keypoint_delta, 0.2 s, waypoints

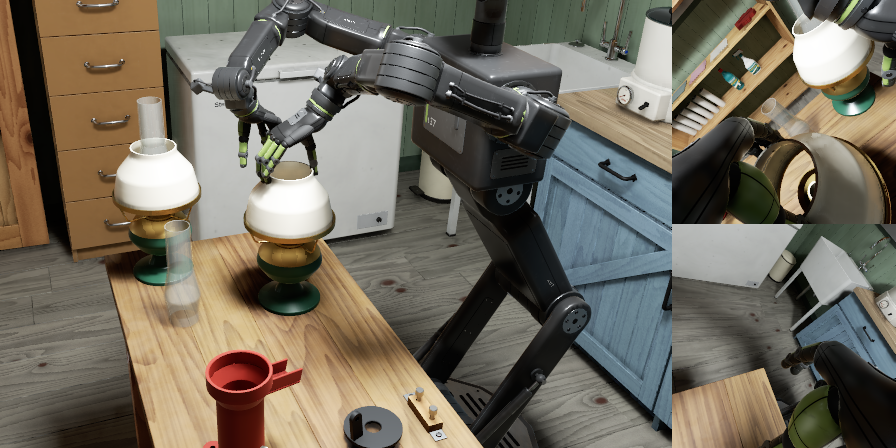R -156 686 1585, 2 100 -1, 46 0 89, 92, tips 15 -7 124, 24 100 125, 7 100 125, -10 40 66, -22 39 59. L -72 638 1388, 0 100 -1, 96 0 29, 89, tips 15 5 124, 21 -99 125, 4 -100 125, -13 -96 122, -28 -103 103. Base. Camera 939, 2 48 88, 100 -4 0

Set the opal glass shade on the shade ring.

R500500500498500496502500504t500500500i500501500m500500500r500500500l500500500 L499501500506499501497501499t500502500i500498500m500498500r500498500l500498498
